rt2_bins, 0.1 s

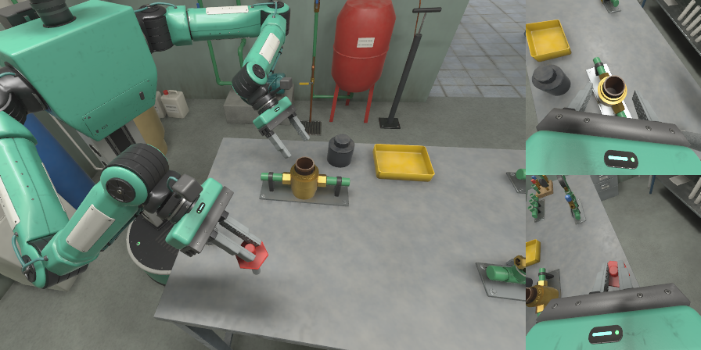R 774 -165 269, 75 20 -64, 25 -97 0, 17. L 658 174 176, 72 -7 -69, -9 -100 1, 76. Base. Camera 937 -292 673, -44 50 -75, 81 58 -9

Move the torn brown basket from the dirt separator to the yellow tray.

0 128 128 128 128 128 128 234 128 127 128 129 127 127 79 128 128 128
